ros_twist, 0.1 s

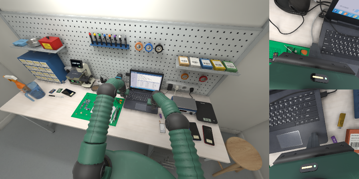R 621 76 33, 17 3 -98, 20 -98 0, 0. L 643 374 28, 24 5 -97, 19 -98 0, 0. Base. Camera 103 33 865, 60 26 -75, 40 -92 0

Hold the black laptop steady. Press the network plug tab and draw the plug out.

right_twist: {linear: {x: 0.000, y: 0.000, z: 0.000}, angular: {x: 0.00, y: 0.00, z: 0.00}}
right_gripper: {position: 0.000}
left_twist: {linear: {x: -0.002, y: 0.017, z: -0.009}, angular: {x: 0.00, y: 0.00, z: 0.00}}
left_gripper: {position: 0.000}
cmd_vel: {linear: {x: 0.000, y: 0.000}, angular: {z: 0.00}}
